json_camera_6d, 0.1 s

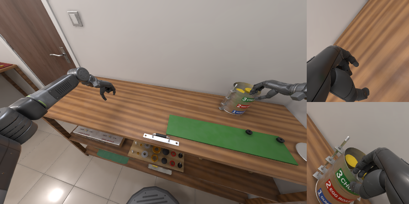R 574 -39 578, -9 44 89, -28 -87 40, 18, tips 15 30 124, 20 63 125, 3 62 125, -13 63 121, -28 65 109. L -295 -41 691, -1 73 68, -57 55 -60, 35, tips 15 -12 124, 15 -81 125, 6 -43 74, -10 -40 66, -21 -39 60. Base. Head -6 39. Camera 539, 0 -73 -68
{"right": {"position": [0.574, -0.039, 0.578], "rotation": [-0.955, 0.214, -0.206, -0.282, -0.871, 0.403], "gripper": 0.018, "thumb": [0.015, 0.030, 0.124], "index": [0.020, 0.063, 0.125], "middle": [0.003, 0.062, 0.125], "ring": [-0.013, 0.063, 0.121], "little": [-0.028, 0.065, 0.109]}, "left": {"position": [-0.295, -0.041, 0.691], "rotation": [0.819, 0.393, -0.418, -0.573, 0.554, -0.603], "gripper": 0.035, "thumb": [0.015, -0.012, 0.124], "index": [0.015, -0.081, 0.125], "middle": [0.006, -0.043, 0.074], "ring": [-0.010, -0.040, 0.066], "little": [-0.021, -0.039, 0.060]}, "base": [0.000, 0.000, 0.000], "head": [-0.102, 0.683]}

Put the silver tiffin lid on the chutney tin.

{"right": {"position": [0.574, -0.062, 0.555], "rotation": [-0.955, 0.214, -0.205, -0.282, -0.870, 0.404], "gripper": 0.018, "thumb": [0.015, 0.030, 0.125], "index": [0.021, 0.063, 0.125], "middle": [0.004, 0.063, 0.125], "ring": [-0.013, 0.063, 0.121], "little": [-0.028, 0.065, 0.109]}, "left": {"position": [-0.295, -0.041, 0.691], "rotation": [0.819, 0.393, -0.418, -0.573, 0.555, -0.603], "gripper": 0.036, "thumb": [0.015, -0.012, 0.124], "index": [0.015, -0.082, 0.125], "middle": [0.006, -0.044, 0.074], "ring": [-0.010, -0.040, 0.066], "little": [-0.021, -0.039, 0.060]}, "base": [0.000, 0.000, 0.000], "head": [-0.103, 0.683]}
